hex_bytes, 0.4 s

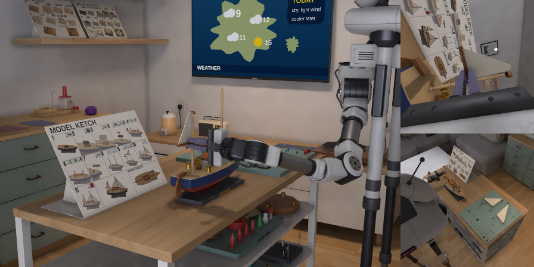R -27 317 1467, -85 -1 53, 1 -100 0, 7. Base. Camera 521, 0 19 98, 100 0 0

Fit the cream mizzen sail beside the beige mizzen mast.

7FD79D800800800800FFF800800800
